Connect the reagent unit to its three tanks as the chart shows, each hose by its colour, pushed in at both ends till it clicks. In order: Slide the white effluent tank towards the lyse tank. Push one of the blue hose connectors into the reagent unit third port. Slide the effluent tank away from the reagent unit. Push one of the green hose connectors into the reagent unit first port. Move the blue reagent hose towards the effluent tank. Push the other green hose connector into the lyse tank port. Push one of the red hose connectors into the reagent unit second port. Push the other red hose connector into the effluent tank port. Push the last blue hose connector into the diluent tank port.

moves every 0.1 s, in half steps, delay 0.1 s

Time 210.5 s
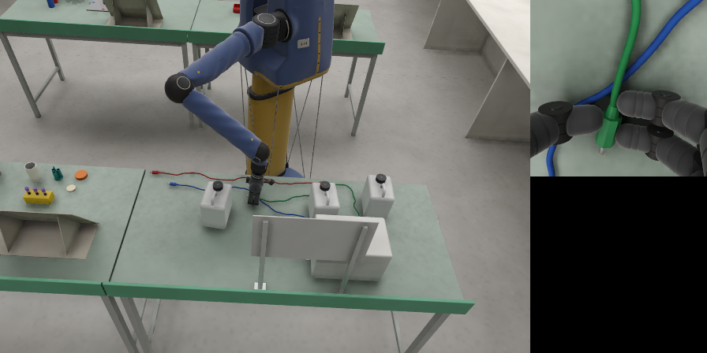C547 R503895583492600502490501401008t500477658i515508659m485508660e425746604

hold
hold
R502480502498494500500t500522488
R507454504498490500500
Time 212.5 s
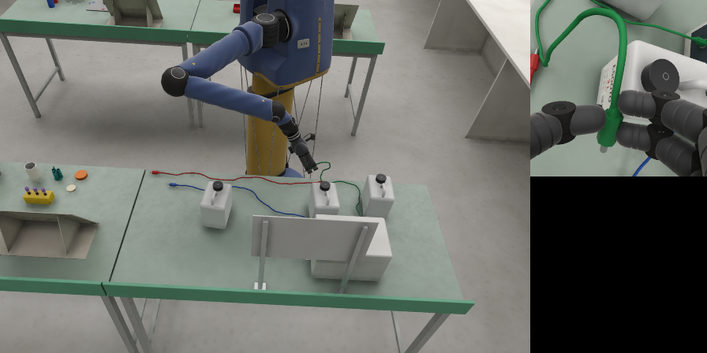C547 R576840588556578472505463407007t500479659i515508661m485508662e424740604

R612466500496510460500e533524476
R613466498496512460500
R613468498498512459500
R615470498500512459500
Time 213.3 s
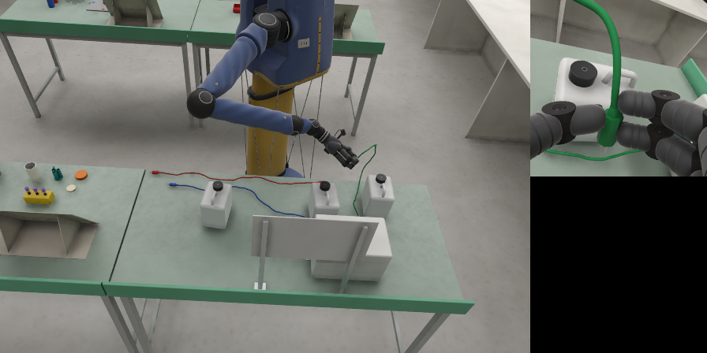C547 R622829586581543461473468409007t500479659i515508661m485509662e448754590

R617492495498506459500e601590475
R615502496500506459500e607598483
R596522497499504465500e597596493
R574542498497502473500e581590504
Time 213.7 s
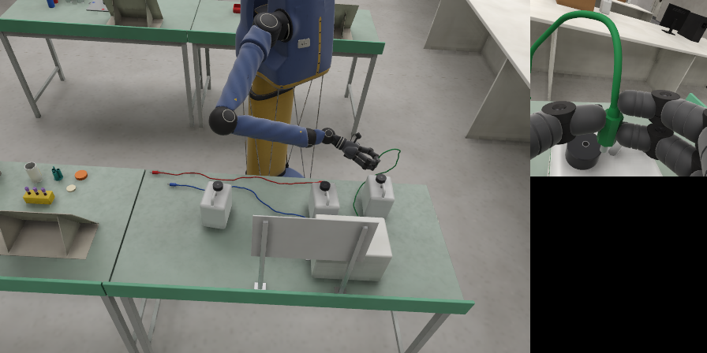C547 R647827585589520459463478410007t500479659i515508661m485509662e469770585

R541548500500502482500e551568508
R516544501500502490500e529546510
R504528503
Rt500521488i500483490
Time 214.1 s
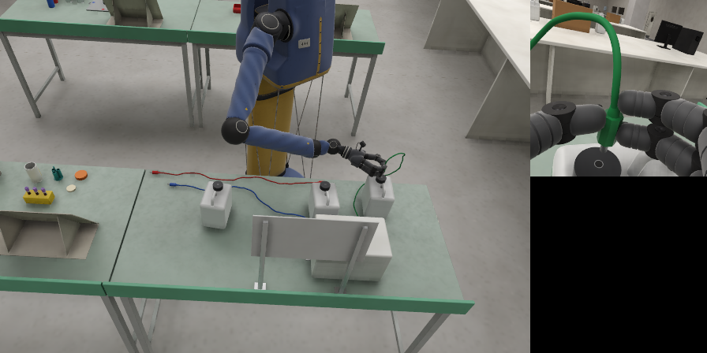C547 R654836584590511458460482410007t500479659i515508661m485509662e481783586

Rt500518490i500486492m500483490
Rt500517491i500487492m500484491
hold
hold
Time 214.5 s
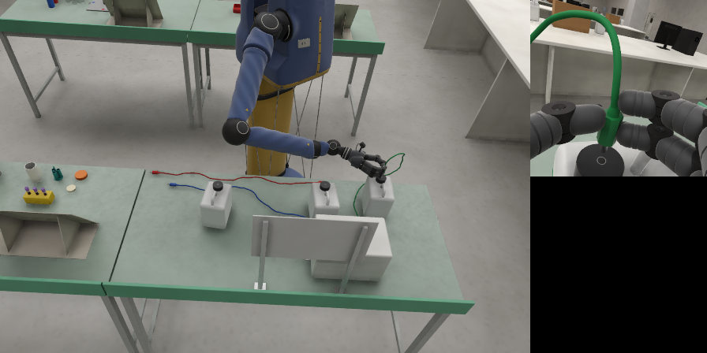C547 R655837584590511458460482410007t500478659i515508661m485509662e482785586

hold
R500504500
R502510498
R502510500
R502508502
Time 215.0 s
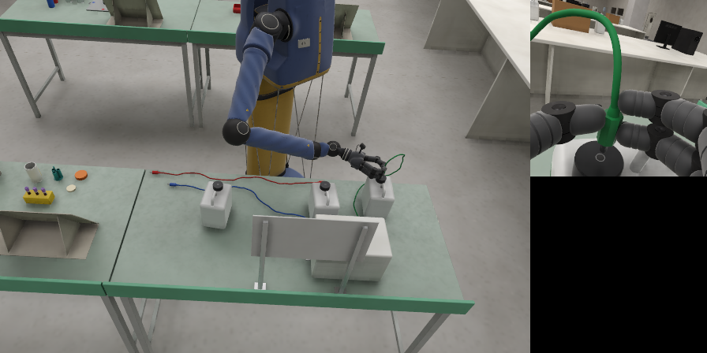C547 R655838584590511458460482410007t500478659i515508661m485509662e482785586

hold
R499502504
R499500504
hold
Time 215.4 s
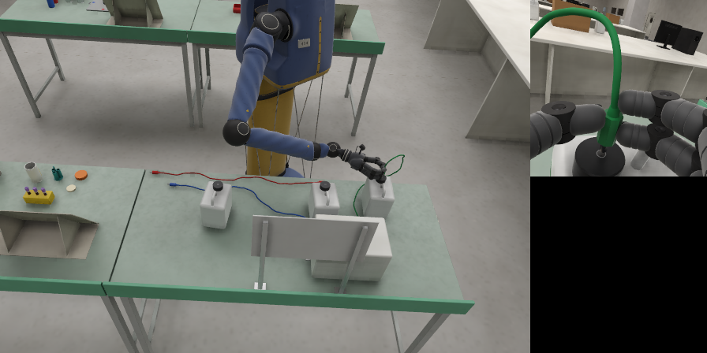C547 R655840584590511458460482410007t500478659i515508661m485509662e483786586

R502498502
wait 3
R501500506502500502500
R501502506
R501502504
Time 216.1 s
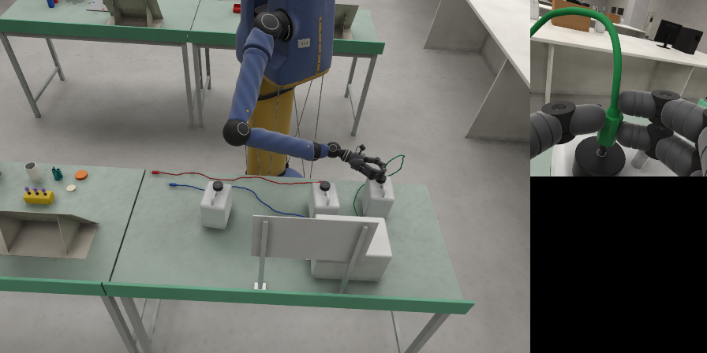C547 R655840584590511458460482410007t500478659i515508661m485509662e483786586

R499506504
R499508504
R499512504
R502514502t500519489i500485491m500482490
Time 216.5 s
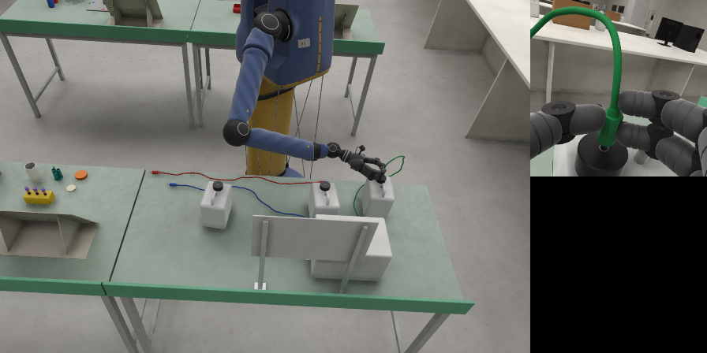C547 R655842584590512458460482410008t500478659i515508661m485509662e483787587

R502518502t500521488i500483490m500481489e506504499
R502518502t500523486i500482488m500479487
R501520504
R499522504
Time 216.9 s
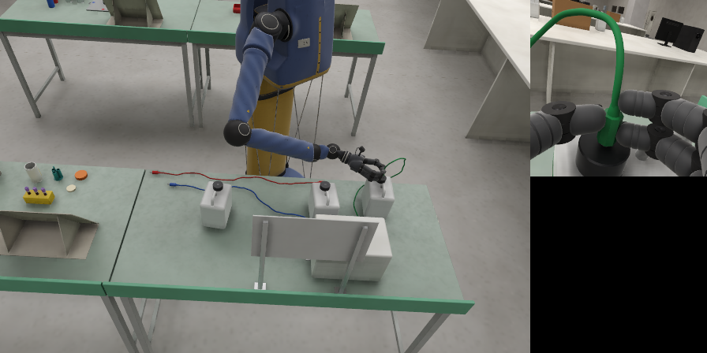C547 R655843584590511458460483410007t500479659i515508661m485509662e484788587

R502518502
hold
R499512504
R499508504
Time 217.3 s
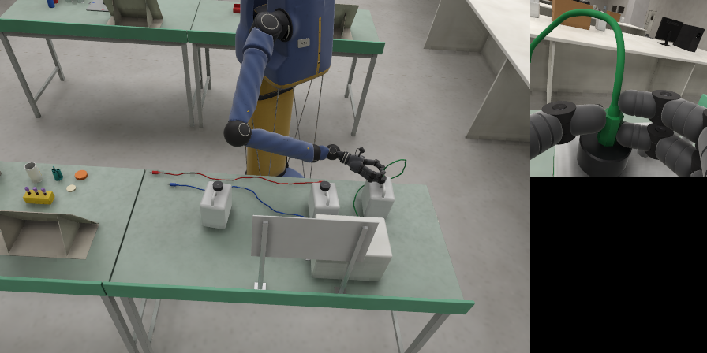C547 R655844584590512458460483410007t500479659i515508661m485509662e484788587

R499502504
R499502504500500500500
hold
hold
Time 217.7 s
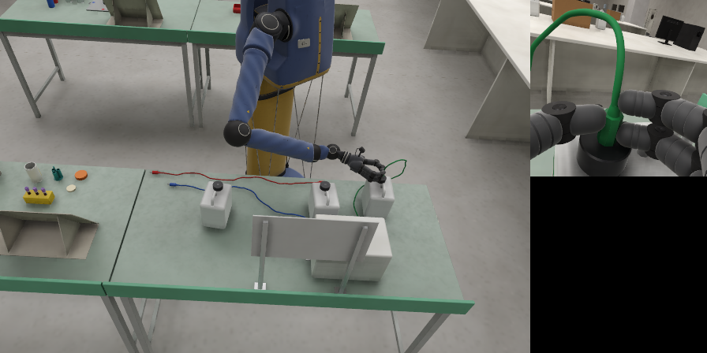C547 R655844584590512458460483410007t500479659i515508661m485509662e484788587

R501502504t500522487i500482489
R501502506t500516491i500490492m500488491
R502500509t500504498i500505497m500504496
R504500511t500495499i500514498m500513498
R504500511t500493500i500516499m500515499
R500498512t500492500i500515500m500515500
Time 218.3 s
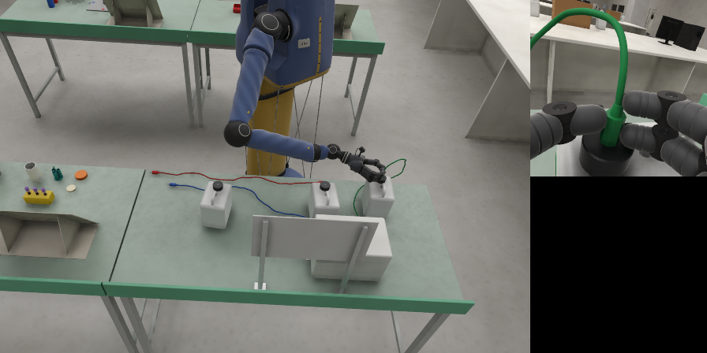C547 R656845585590512458460483410017t500477658i515517659m485517659e484789587

R489492514t500497500i500507501m500507500
R474488519i500501501m500502500e477490502
R447482530498500502500t500501500e454482505
R423478540495500505500i500499500e431474509
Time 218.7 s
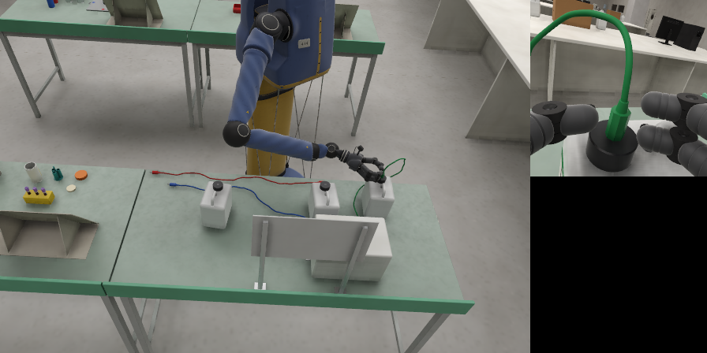C547 R653844587590512458460483410032t500472658i515527660m485527660e482789587

R414480544480496520500
R420488541462490539500
R438496533451484551500e441432498
R454506526450480555500e456428493
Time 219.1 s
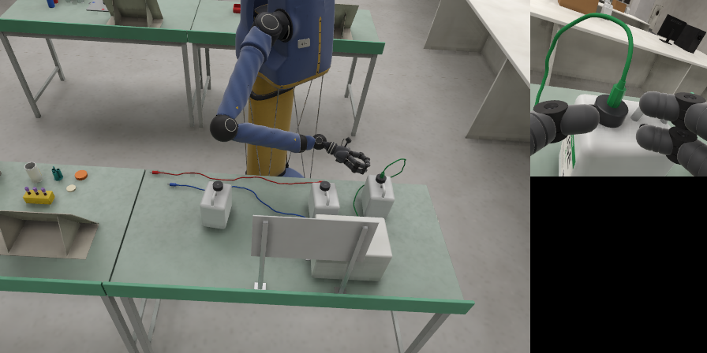C547 R636841595589519458467465413030t500473658i515526660m485526660e467781589

R465508520448476557500e469426490
R470510518450472557500e473428491
R470508516452470556500e480426490
R470510518452466556500e492426488
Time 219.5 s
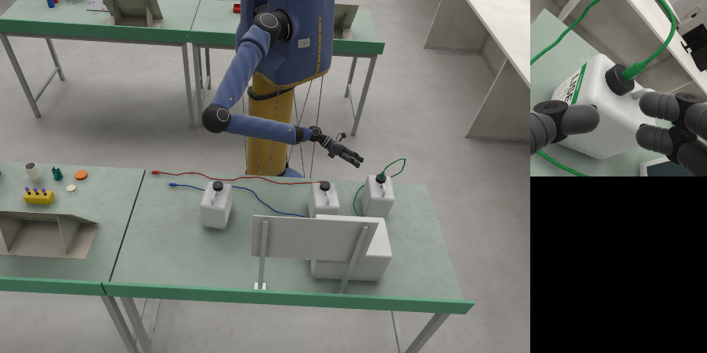C547 R628843599584538462501428431030t500473658i515526660m485526660e461768587

R470510516452462556500e498426487
R473510515455460554500e509426485
R473512515458456555500
R475510515461454553500
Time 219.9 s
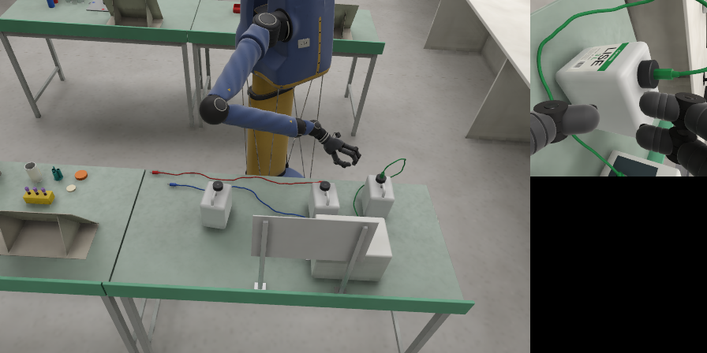C547 R621846602576555466544417464030t500473658i515526660m485526660e461755585

R475512515461450553500
R475512515463448552500e545428478
R475510513466446550500e553426478
R475510515468444549500e559428481
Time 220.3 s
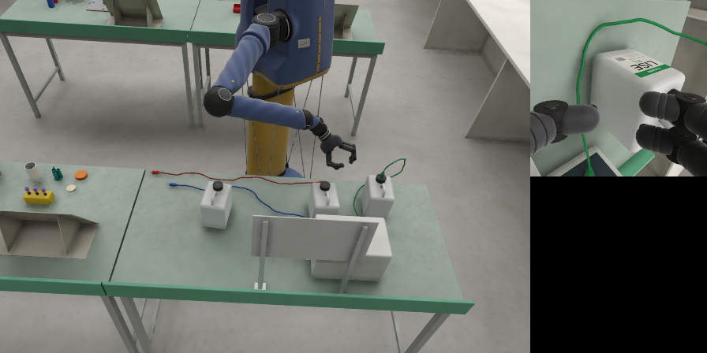C547 R614850605563573473577438514030t500473658i515526660m485526660e470738580

R473512515472440547500e556436483
R475512513475438546500e543468488
R475514513477436544500e543482488
R475514513479434543500e553472488
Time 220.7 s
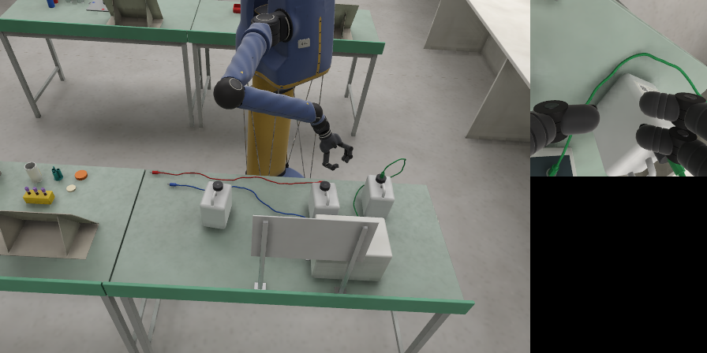C547 R608853608549585481575470559030t500473658i515526660m485526660e479731578

R475514513482434541500e564458488
R477516514484432540500e567460489
R477518514486428538500
R475522515491428535500e546502493
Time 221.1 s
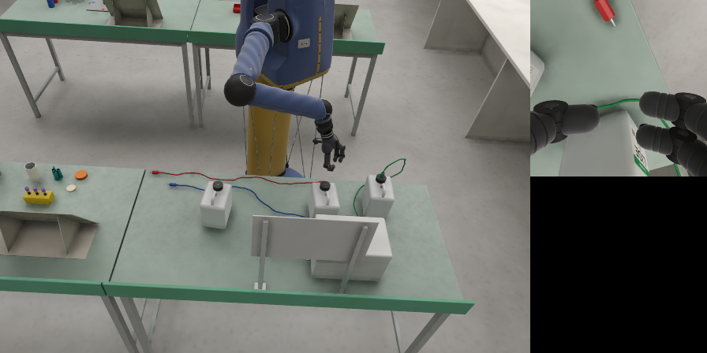C547 R602857611532594489542496591030t500473658i515526660m485526660e491723576

R475532515495428534500e544518493
R475542513498430530500e555516493
R482556511499442524500
R486566509500456518500
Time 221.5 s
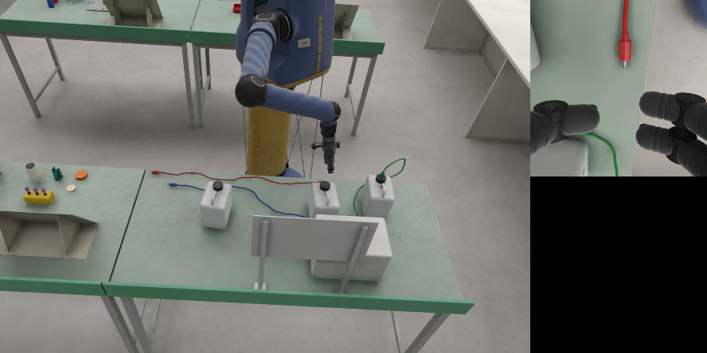C547 R596863613516599497498503600030t500473658i515526660m485526660e498726575

R493562507502476511500
R497544504501490504500e504540499
R499524504e496532499
Re494514501
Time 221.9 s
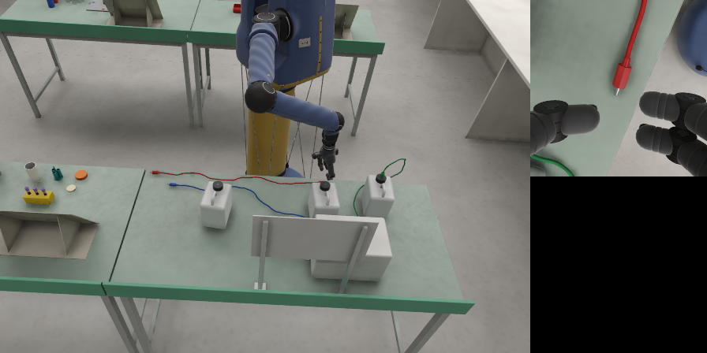C547 R594876614508600501477501597030t500473658i515526660m485526660e505732574

R501496504498500500500
hold
hold
hold
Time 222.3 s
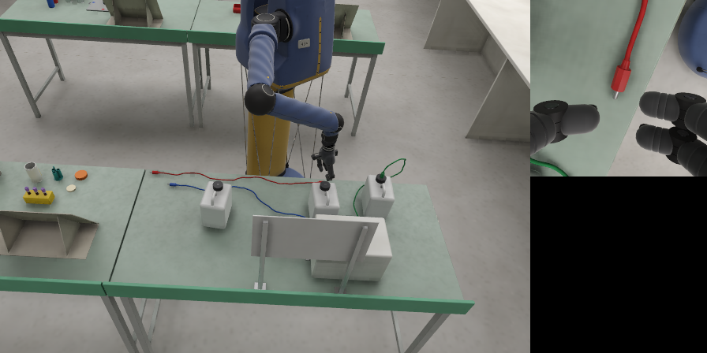C547 R594877614508600500476502597030t500473658i515526660m485526660e506734574

hold
R500498502
R500498500
hold
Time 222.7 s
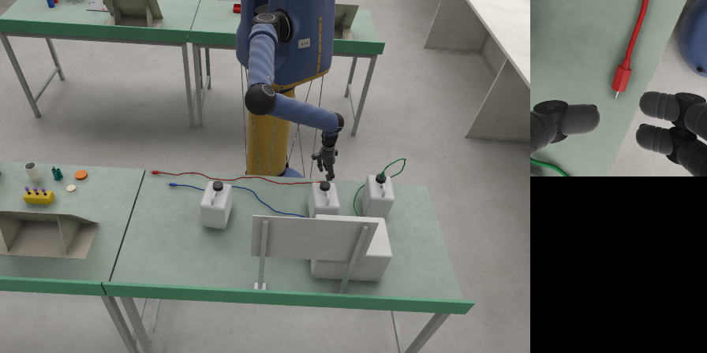C547 R594877614508600500476502597030t500473658i515526660m485526660e505734574

hold
R501498504
hold
R495504503
R485516503
R477534502
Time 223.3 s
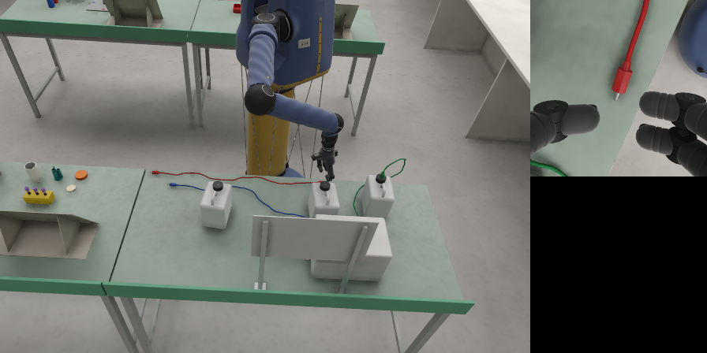C547 R593878614508600500476502597030t500473658i515526660m485526660e505734574

R475552501500502502500
R479558502e475568505
R489554502500502500500e470572506
R495542503
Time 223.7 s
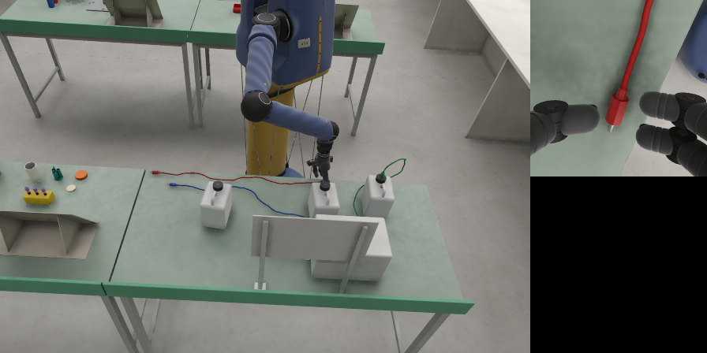C547 R589889614506600500477501597030t500473658i515526660m485526660e502743574

R500528502
R501516504
R501510504
R502506502
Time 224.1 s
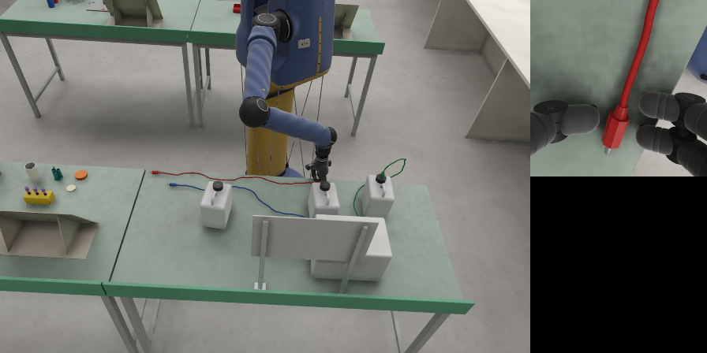C547 R589895614507600500478501597030t500473658i515525659m485526660e501750575

hold
hold
Rt500504500i500497502m500495500
hold
Rt500504500
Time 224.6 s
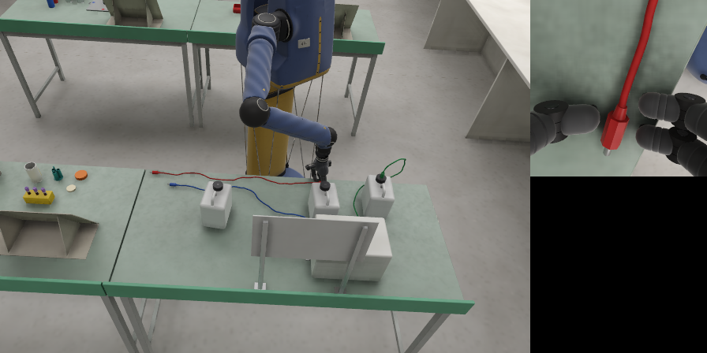C547 R589895614507600501478501597026t500475658i515524658m485524660e501750575

Rt500503500i500497502m500495500
R500502502i500497502
Rt500503500i500497502m500495500
Rt500503501i500497502m500495501
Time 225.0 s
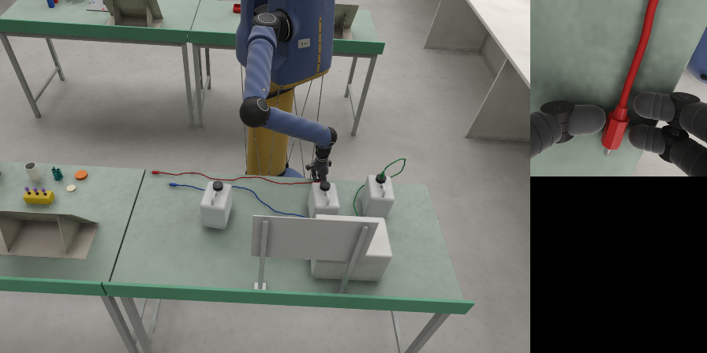C547 R589895614507600500478501597018t500478658i515520658m485518660e501750575

Rt500503500m500495500
Rt500503500i500497502m500495500
Rt500498500i500497501m500500499
Ri500497501
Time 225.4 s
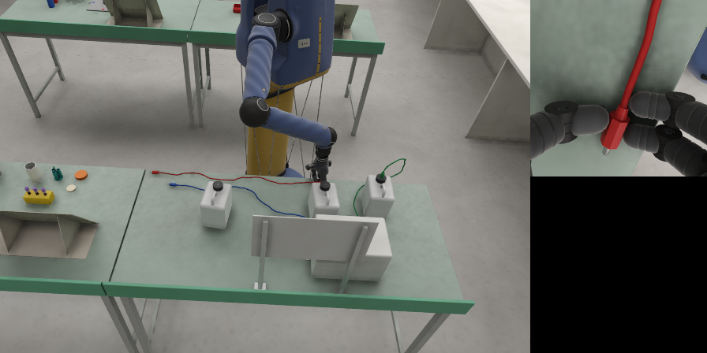C547 R589895614507600500478501597013t500481658i515518659m485515661e501750575

Ri500496501
hold
hold
Ri500497501
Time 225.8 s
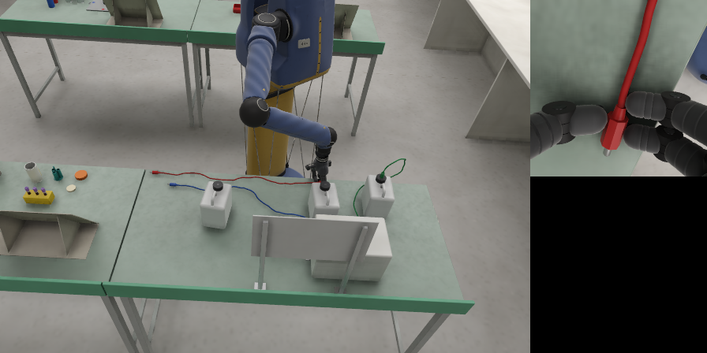C547 R589895614507600500478501597013t500479658i515514659m485515660e501750575

hold
Ri500497501
Rt500501500i500502501
Rt500508497i500496499m500495498
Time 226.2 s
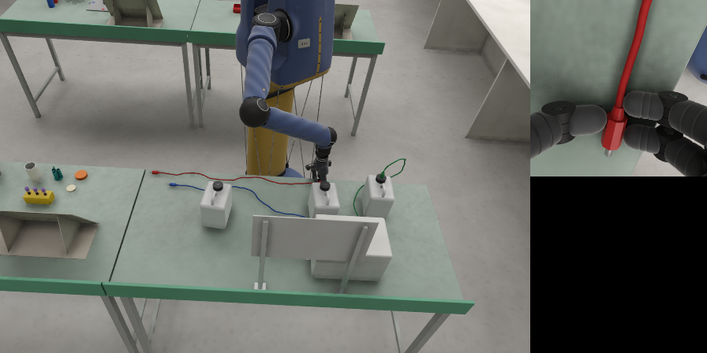C547 R589895614507600500478501597013t500479658i515513659m485515660e501750575

Rt500515492i500491495m500489494
Rt500520489i500486493m500484492
Ri500486493
Ri500486494
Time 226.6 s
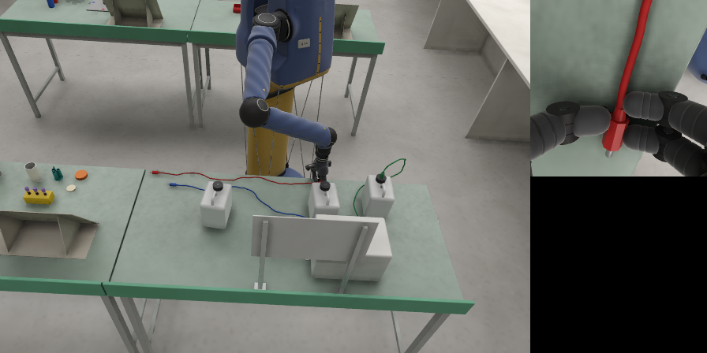C547 R589895614507600500478501597008t500483657i515512657m485514659e501750575

hold
Ri500485494m500484492
Rt500518489
hold
R502490502
R502468500
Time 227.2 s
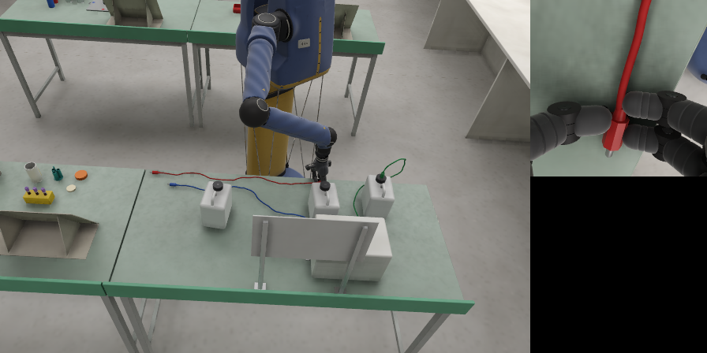C547 R589895614507600500478501597007t500483658i515512659m485514660e500750575

R509438498500504500500t500518490
R518412493500508502500t500515492i500488494m500487494e499446496
R534400482498514502500e519436498
R553398470497522504500t500517490i500486493m500485492e534436494
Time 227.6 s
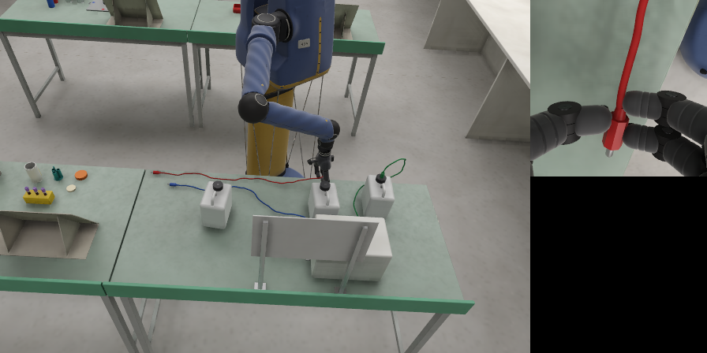C547 R592879611507600499483502599007t500483658i515512660m485514660e501740574

R566408454499530504500t500519489i500484492m500483491e544446496
R571420439499534504500t500520488i500483491m500482490e545454499
R568438424497540504500e547464499
R561452410498544502500e538478502
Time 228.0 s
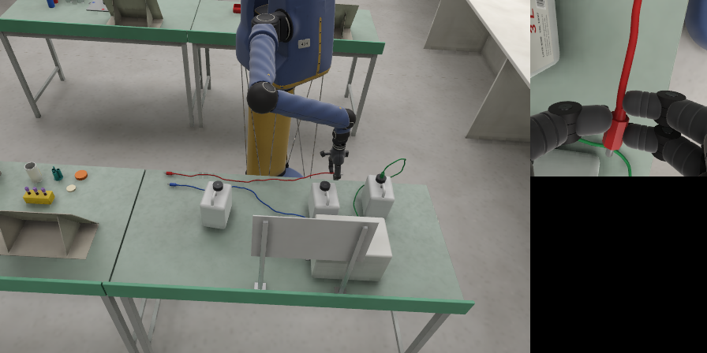C547 R604865601505600497503502600007t500483658i515512660m485514660e507732574

R553464398498544502500e529488500
R540484394498544502500e527504499
R535488387498546500500e522504500
R524506389498548500500e521516498
